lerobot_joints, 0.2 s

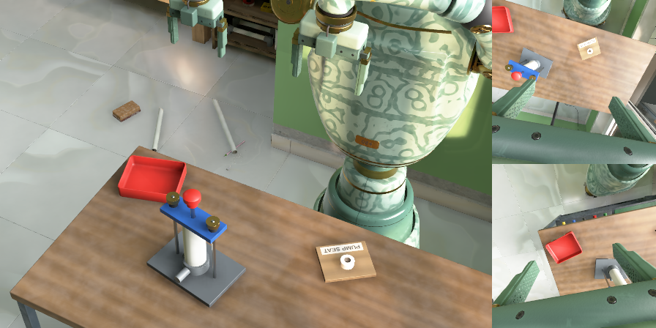R joints 31 145 -20 132 161 -84 35, 260 -397 382, 0 0 -100, 0 100 0, 110. L joints 146 -5 -110 52 -85 131 -172, 442 -26 542, 0 -1 -100, -1 100 -1, 110. Torso joints 349. Base. Camera 1490 298 1394, -64 -30 -70, -43 90 1
{"right_j1.pos": 31.0, "right_j2.pos": 144.6, "right_j3.pos": -20.1, "right_j4.pos": 131.6, "right_j5.pos": 161.5, "right_j6.pos": -83.7, "right_j7.pos": 34.8, "right_grip.pos": 100, "left_j1.pos": 145.7, "left_j2.pos": -5.0, "left_j3.pos": -109.6, "left_j4.pos": 51.6, "left_j5.pos": -85.1, "left_j6.pos": 130.9, "left_j7.pos": -172.5, "left_grip.pos": 100, "t1.pos": 349.3, "forward.pos": 0.0, "left.pos": 0.0, "turn_left.pos": 0.0}

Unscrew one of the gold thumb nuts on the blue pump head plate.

{"right_j1.pos": 31.2, "right_j2.pos": 144.5, "right_j3.pos": -20.3, "right_j4.pos": 131.5, "right_j5.pos": 161.5, "right_j6.pos": -83.7, "right_j7.pos": 34.7, "right_grip.pos": 100, "left_j1.pos": 145.8, "left_j2.pos": -5.1, "left_j3.pos": -109.6, "left_j4.pos": 51.6, "left_j5.pos": -85.1, "left_j6.pos": 130.9, "left_j7.pos": -172.5, "left_grip.pos": 100, "t1.pos": 349.3, "forward.pos": 3.0, "left.pos": -42.3, "turn_left.pos": -4.0}
